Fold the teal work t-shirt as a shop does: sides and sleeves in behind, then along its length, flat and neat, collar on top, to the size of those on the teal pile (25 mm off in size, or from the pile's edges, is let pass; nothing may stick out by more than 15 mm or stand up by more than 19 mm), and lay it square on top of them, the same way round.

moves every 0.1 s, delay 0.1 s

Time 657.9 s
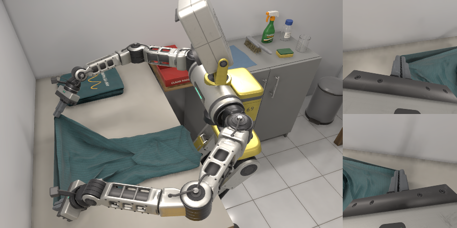C543 R369710471450564442428507569002e459671540 L404710361425564514513493599002e517670343

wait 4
R499500499 L499500500500500501500
R498500496499500501500 L496500501
R497500491499501502500 L493501503500499502500
R495500488498501503500 L490501505500499504500
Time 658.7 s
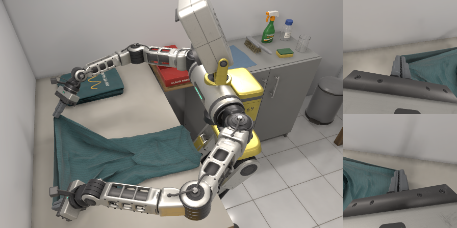C543 R369710469449563442429506570002e458671539 L402710362424563514512493599002e515670344

R494500484498502504500 L487501506499498505500
R494501481497502504500 L484501508499498505500
R494502480497502504500 L484501510499498505500
R494503480498502504500 L485502510499497505500
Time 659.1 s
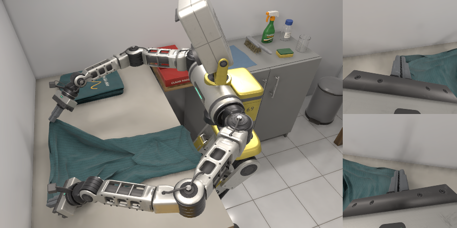C543 R366711461443557441430505571002e457673534 L396711365419557511510495599002e511672347

R495503480498502504500 L486503510499497505500
R496502481498503504500 L486503510499498504500
R496503480498503504500 L486503511499498504500
R497503480498502504500 L487503511499497504500
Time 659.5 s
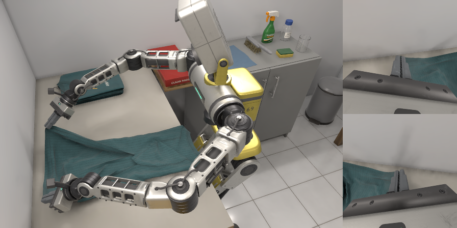C543 R364712452438552441433503574002e455673528 L389712370415552507507497600002e506674351

R497505481499503504500 L488504512499497503500
R498504481499503504500 L488504512498498503500
R499503483500502503500 L490503510498498503500
R499503486500502502500 L493503509499498502500e494503507
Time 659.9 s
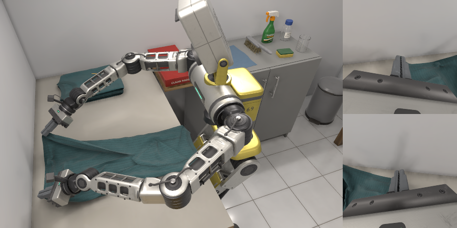C543 R363714444433548443435501576002e454673521 L384714375412548503503500600002e502677356

R499502491e499496490 L495502506
R499501495500501501500 L497501503499499501500
L499500502
hold
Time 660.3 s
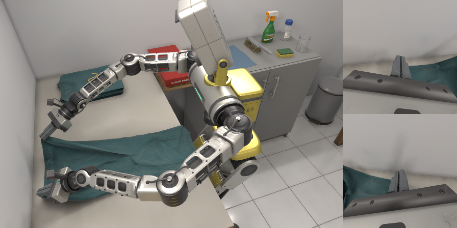C543 R363714442432547444437500577002e454672518 L383715377412547501501500600002e501678358

R500500500
L500500500
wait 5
R500500498
R500499495500500501500
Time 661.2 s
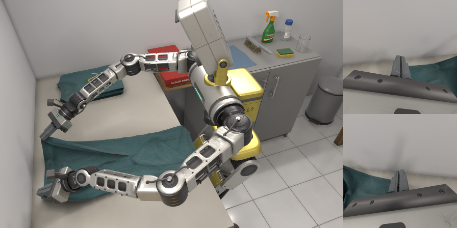C543 R363714441432547444437500578002e454672517 L383715377412547501501501600002e501678358

R500499490500500502500
R500500486500500503500
R501501480500500503500
R501502477500501503500
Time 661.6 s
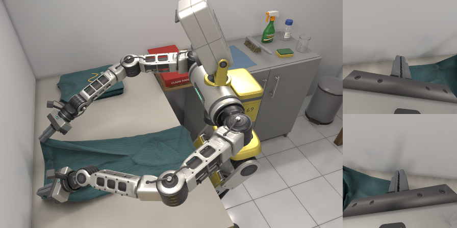C543 R363714436430545444437498577002e454673512 L383715377412547501501501600002e501678358

R502504476500501503500
R503506476500501503500
R503508477499501503500
R503511477499502503500
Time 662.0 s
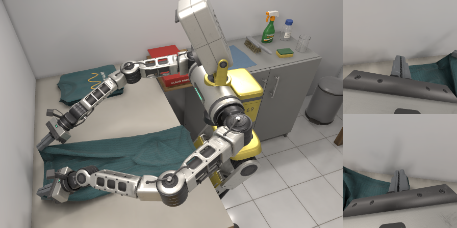C543 R364716426428542445438496578002e455678503 L383715377412547501501501600002e501678358

R504513479499502502500
R505514480499502502500
R505516483
R505519485499501501500
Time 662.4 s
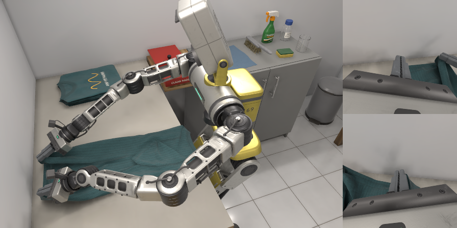C543 R366722416425538446440495580002e459685493 L383715377412547501501501600002e501678358

R505520488498502500500
R506521490498502500500
R505519494499502500500
R504516497499501499500
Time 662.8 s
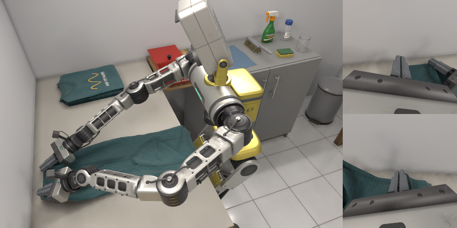C543 R368731412424537447442497581002e464691484 L383715377412547501501501600002e501678358

R503510498499501499500
R502506499
hold
hold
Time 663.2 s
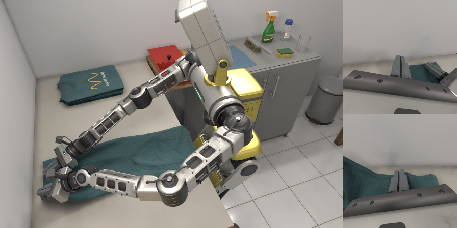C543 R369735411423537448443498582002e466693481 L383715377412547501501501600002e501678358

R500500500
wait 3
R500500500500500500510
R500500500500500500507
R500500500500500500507
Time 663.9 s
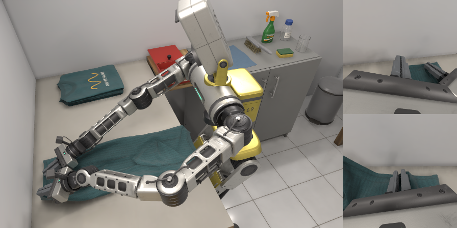C543 R369736411423537448443498582010e466693481 L383715377412547501501501600002e501678358

R500498500
R500496500
R500493502
R501488503500500499504
